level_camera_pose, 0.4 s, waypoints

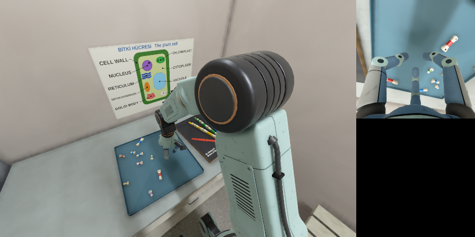R -46 565 398, 1 100 1, -94 1 -35, 36, tips 0 -26 146, 22 13 147, -23 13 146. Base. Camera 646, 0 64 77, 100 0 0
R488641350501600501406501465036t500500500i500500500m500500500 B500500500

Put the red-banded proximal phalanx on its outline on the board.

R476649328500600501405500470036i500501500
